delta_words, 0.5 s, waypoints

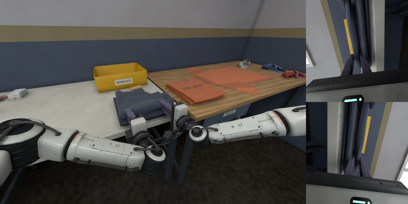R 47 321 499, -43 8 90, -3 -100 7, 17. L -110 320 415, -42 8 90, 3 100 -7, 24. Base. Head -9 32. Camera 376, 0 52 85, 100 0 0

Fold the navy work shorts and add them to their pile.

R right 2 up 8 near 5 open 17 L right 3 up 8 near 4 open 10 B500500500 E500500
